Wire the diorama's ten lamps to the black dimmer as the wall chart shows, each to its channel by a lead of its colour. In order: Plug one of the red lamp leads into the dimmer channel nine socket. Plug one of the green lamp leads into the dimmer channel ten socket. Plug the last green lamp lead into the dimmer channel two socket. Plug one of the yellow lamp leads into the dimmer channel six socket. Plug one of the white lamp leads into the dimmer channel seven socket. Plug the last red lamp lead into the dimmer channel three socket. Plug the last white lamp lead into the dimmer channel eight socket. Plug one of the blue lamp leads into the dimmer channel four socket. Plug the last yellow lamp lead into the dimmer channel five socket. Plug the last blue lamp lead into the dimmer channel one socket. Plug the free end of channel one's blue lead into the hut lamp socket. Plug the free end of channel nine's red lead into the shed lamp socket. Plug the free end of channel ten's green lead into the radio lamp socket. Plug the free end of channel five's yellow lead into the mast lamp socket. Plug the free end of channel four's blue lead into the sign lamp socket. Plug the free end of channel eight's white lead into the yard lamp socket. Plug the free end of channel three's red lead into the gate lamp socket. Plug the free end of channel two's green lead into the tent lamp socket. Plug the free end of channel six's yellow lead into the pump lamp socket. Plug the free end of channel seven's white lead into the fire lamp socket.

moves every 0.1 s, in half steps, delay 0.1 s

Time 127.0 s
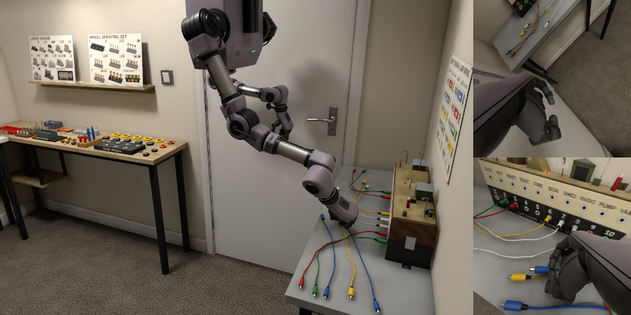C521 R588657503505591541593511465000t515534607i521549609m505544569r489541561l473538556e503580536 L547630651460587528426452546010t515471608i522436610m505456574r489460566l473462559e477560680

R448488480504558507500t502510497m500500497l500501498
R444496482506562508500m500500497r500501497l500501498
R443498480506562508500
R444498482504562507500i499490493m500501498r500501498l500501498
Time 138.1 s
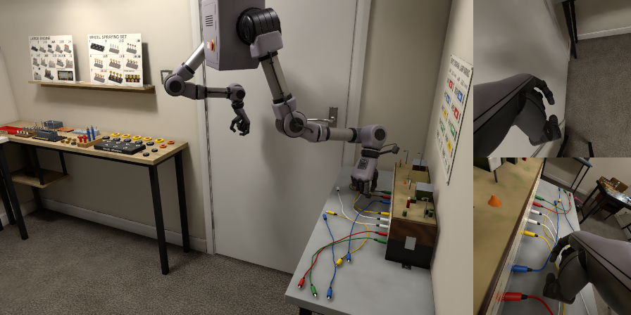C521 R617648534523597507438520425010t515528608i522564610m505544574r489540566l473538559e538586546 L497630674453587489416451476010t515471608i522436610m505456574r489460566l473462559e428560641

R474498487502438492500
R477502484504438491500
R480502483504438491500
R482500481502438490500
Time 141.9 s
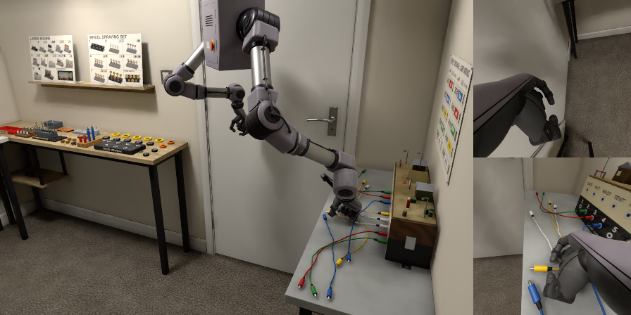C521 R588664522470591528582510557010t515529608i522564609m505544574r489540566l473538560e520567495 L497630674453587489416451476010t515471608i522436610m505456574r489460566l473462559e428560641

hold
R500504498
hold
Ri500501501
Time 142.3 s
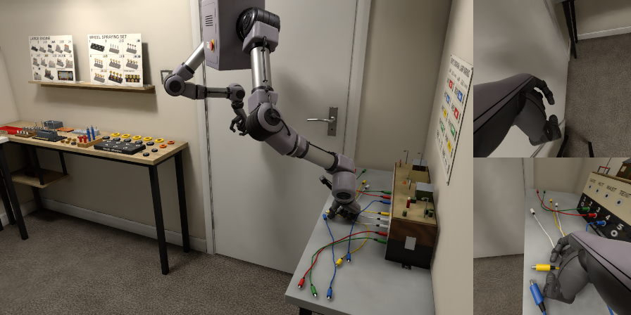C521 R588665522470591528582509557010t516528608i522564609m505544574r489540566l473538560e521568496 L497630674453587489416452476010t515471608i522436610m505456574r489460566l473462559e428560641

Rt500501501
Ri500501502
R500504500500500502500t500502500i500500501
R500508500t500505500i500496501
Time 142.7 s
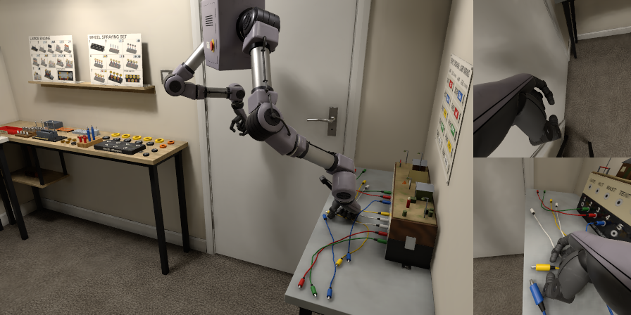C521 R588665522470591528582510557010t516529608i522564609m505544574r489540566l473538560e521568496 L497630674453587489416451476010t515471608i522436610m505456574r489460566l473462559e428560641

R498510500
Ri499496501
Ri500496501
Rt499502501
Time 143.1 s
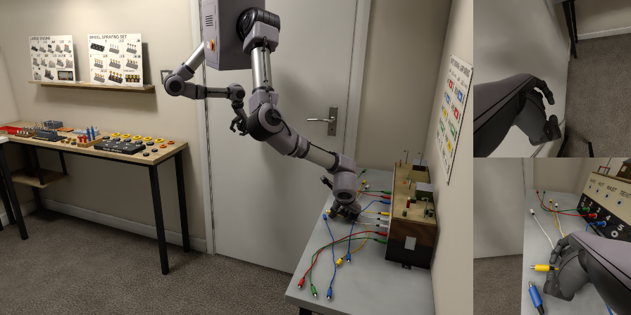C521 R589665523470591528582509557003t517533608i522559609m505544574r489540566l473538560e521569497 L497630674453587489416452476010t515471608i522436610m505456574r489460566l473462559e428560641

Rt499502501i500496501
Rt499503501i500496501
Ri500496501
Rt498503501i500499501
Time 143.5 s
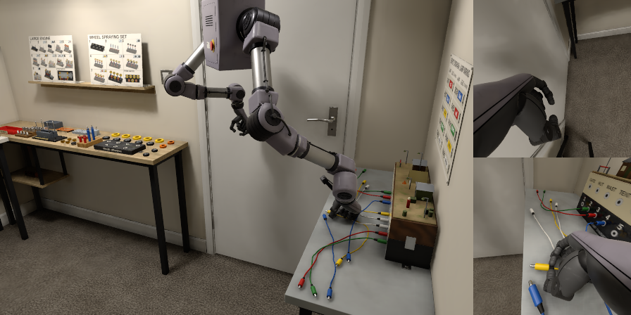C521 R588665522470591528582510557000t517535608i522554609m505544574r489540566l473538560e521569496 L497630674453587489416452476010t515471608i522436610m505456574r489460566l473462559e428560641

Rt499502499i500498499r500500499
Rt499506498i500495498m500500497r500500497l500500498
Rt499508497i499492496
Rm500500497r500500497l500500497
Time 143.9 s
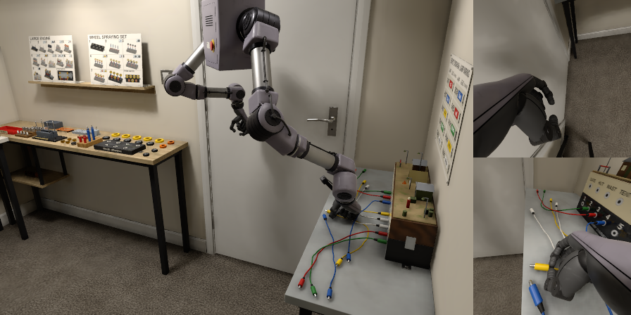C521 R588665522470591528582510557000t517537607i521553608m505544572r489540564l473538558e521569497 L497630674453587489416452476010t515471608i522436610m505456574r489460566l473462559e428560641

R494506499m500500497r500500497
R491496504500508500500t500507498m500500497r500500497l500500498
R485486509500520500500
R477484519500538500500t501507497i499493496m500500497r500501497l500500498
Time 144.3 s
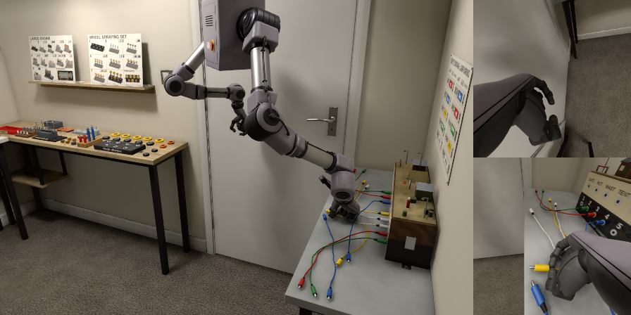C521 R587665523471591529584510553000t516537607i521552608m505544568r489540561l473538556e520568496 L497630674453587489416451476010t515471608i522436610m505456574r489460566l473462559e428560641

R472488530500552500500t501504499i500496499m500500497l500500498
R465492541500562500500t501503499i500497499m500500497r500501498l500501498
R468494546500566500500m500501498r500501499
R475492549500564498500i500496498m500501500r500501500
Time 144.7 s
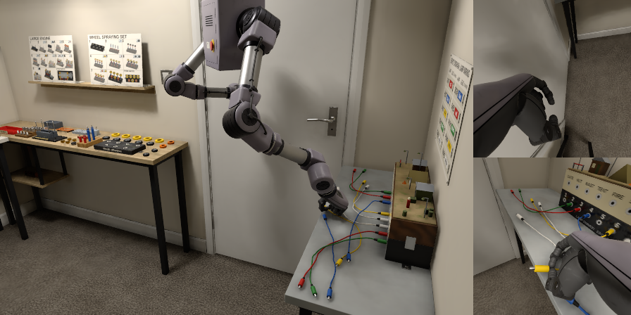C521 R581662529483591537598511517000t515537608i521552609m505544565r488541558l473539553e504567497 L497630674453587489416451476010t515471608i522436610m505456574r489460566l473462559e428560641

R484490554500564498500m500500502r500500501
R496486557500566498500r500500502l500500501
R511484554500566498500m500499502
R522480545500564500500m500500502r500500502
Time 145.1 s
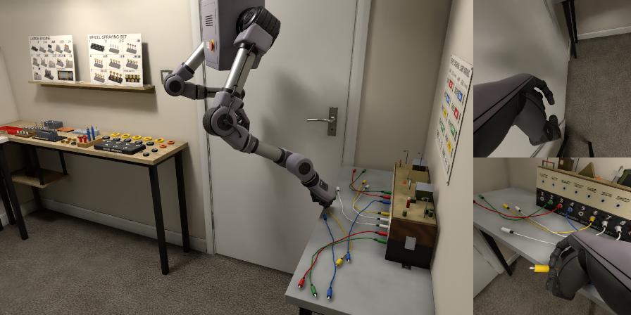C521 R580659542505591541593511464000t515537608i521552609m505544567r488542559l473539554e484573522 L497630674453587489416451476010t515471608i522436610m505456574r489460566l473462559e428560641

R528476530500564502500l500500501
R530474512500566506500
R530474495500564508500
R531472485500564508500
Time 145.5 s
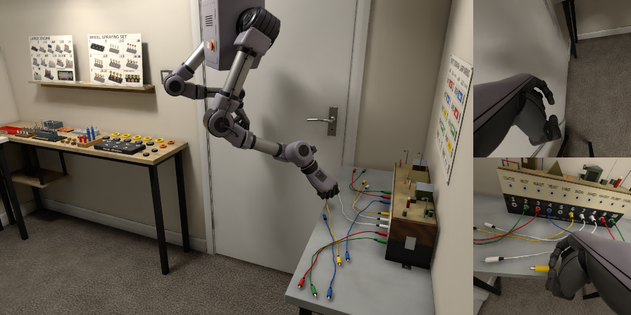C521 R587654545519592535565514425000t515537608i521552609m505544568r488541561l473539555e485578537 L497630674453587489416452476010t515471608i522436610m505456574r489460566l473462559e428560641

R530474481501564511500
R530478479501564513500
R532484479501564513500
R530492481501564513500
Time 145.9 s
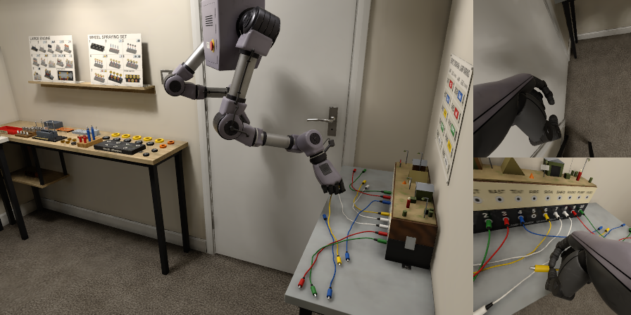C521 R593649541526593526528519406000t515537608i521552609m505544568r488541561l473539555e492581542 L497630674453587489416452476010t515471608i522436610m505456574r489460566l473462559e428560641

R530496479501564513500
R532498479501564513500
R532500479503564513500
R532502479503562513500
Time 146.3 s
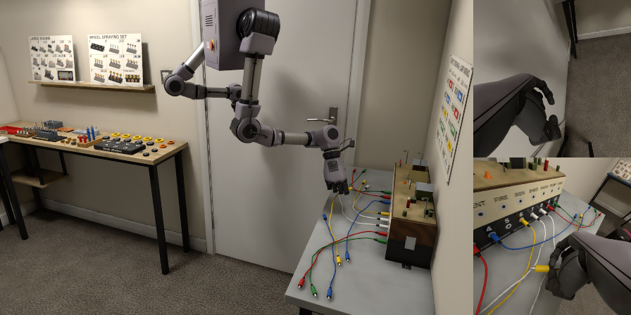C521 R600648535528595513475521405000t515537608i521552609m505544568r488541561l473539555e512586545 L497630674453587489416452476010t515471608i522436610m505456574r489460566l473462559e428560641

R532504477501564513500
R535508476501562511500
R535514474502556509500
R535520474500546506500
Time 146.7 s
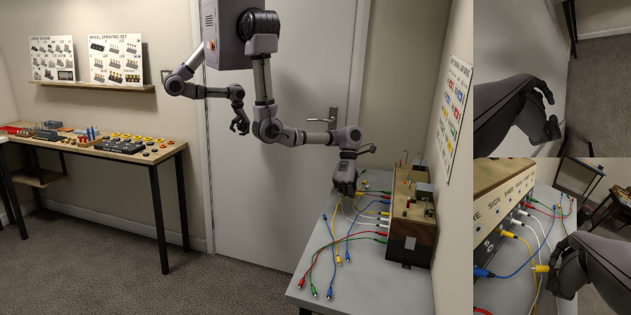C521 R606650531525597503439519423000t515537608i521552609m505544568r488541561l473539555e527587544 L497630674453587489416452476010t515471608i522436610m505456574r489460566l473462559e428560641

R532522481501534502500
R517514490500518500500
R505504495
hold
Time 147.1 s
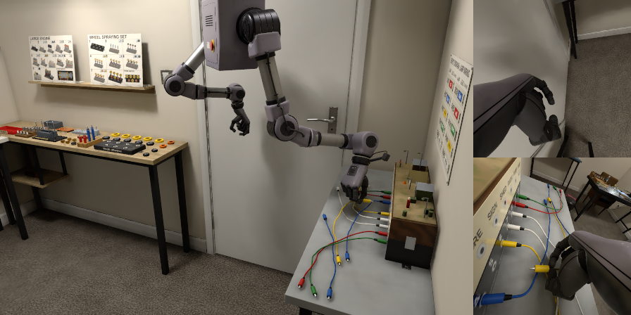C521 R611653527524597498424518438000t515537608i521552609m505544568r488541561l473539555e540585543 L497630674453587489416452476010t515471608i522436610m505456574r489460566l473462559e428560641

Rm500500499r500500499
Rm500500498r500500498l500500499
Rl500500498
Rm500500498r500501498
hold
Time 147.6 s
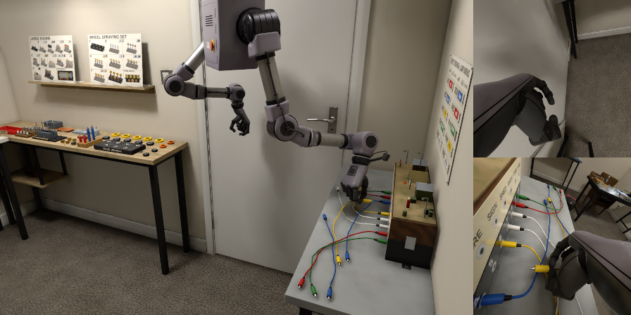C521 R611653527524597498424518438000t515537608i521552609m505544566r488542558l473539553e540585543 L497630674453587489416451476010t515471608i522436610m505456574r489460566l473462559e428560641

hold
R517506490
R532512479500502500500
R542512473m500500499l500501499
R541512477
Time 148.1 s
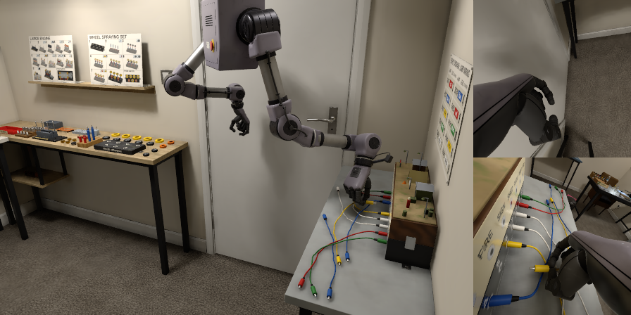C521 R614654525524597498424518438000t515537608i521552609m505544565r488542558l473539553e544584542 L497630674453587489416452476010t515471608i522436610m505456574r489460566l473462559e428560641

R533506483m500500501l500500501
R524500487r500499501
R516500492m500500502
R512500495
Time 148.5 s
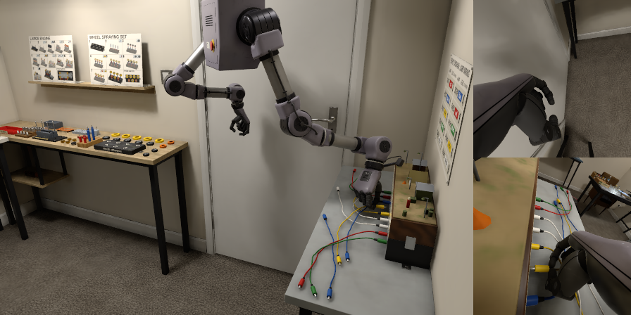C521 R622656521524597498423518438000t515537608i521552609m505544566r488542558l472539553e552581542 L497630674453587489416452476010t515471608i522436610m505456574r489460566l473462559e428560641

R511500497m500500499l500500499
R509500496r500501499
R509498496
R512496495t501505498m500500499
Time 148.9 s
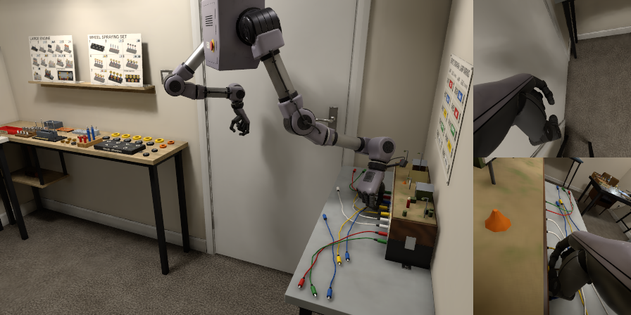C521 R624656520524597498423518438000t515537608i521552609m505544565r488542558l472539553e555580542 L497630674453587489416451476010t515471608i522436610m505456574r489460566l473462559e428560641

R511496497t501506498i499495497m500501499r500500499l500501499
Ri500494497m500501499
Rt502506497i499493496r500500499
Rt502507497i499491495
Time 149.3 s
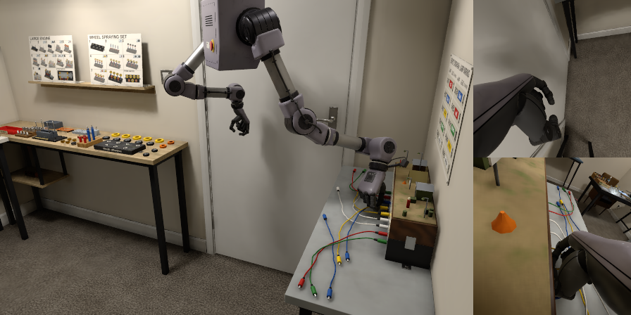C521 R624656519524597498423517438000t514538608i521553610m505545564r488542557l472540552e556580542 L497630674453587489416451476010t515471608i522436610m505456574r489460566l473462559e428560641

R509496498
R513496497t503508496i499490494m500500499
R517496496t503508496
R520494495
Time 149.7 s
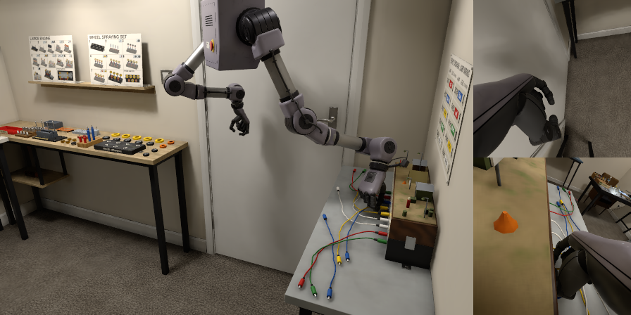C521 R625656519523597498423517438000t513539608i521553610m505545564r488542557l472540552e557580542 L497630674453587489416451476010t515471608i522436610m505456574r489460566l473462559e428560641

R520492495
R522490495
R522490495
R522490493
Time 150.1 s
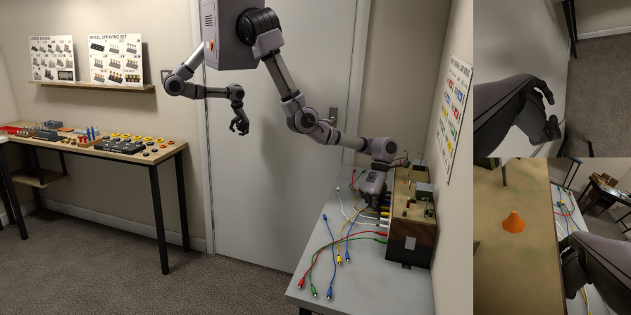C521 R626656519523597498423517439000t513540607i521554611m505545563r488542557l472540552e559579543 L496630674453587489416451476010t515471608i522436610m505456574r489460566l473462559e428560641

R520492495
R517492496
R517488496
hold
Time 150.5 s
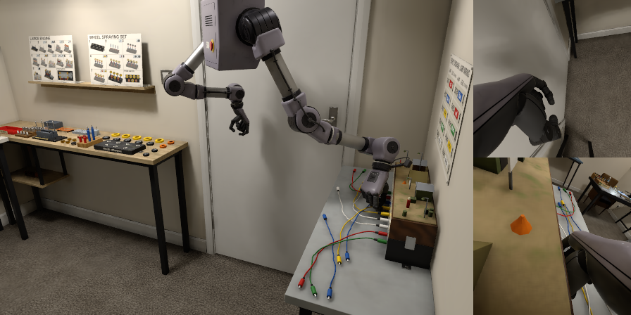C521 R626656519523597498423517439000t513540607i521554611m505545563r488542557l472540552e559578542 L496630674453587489416451476010t515471608i522436610m505456574r489460566l473462559e428560641

hold
hold
R507496498500500500500t504506497i499490494
R500500502t503499499i500498496m500499504r500499503l500499503
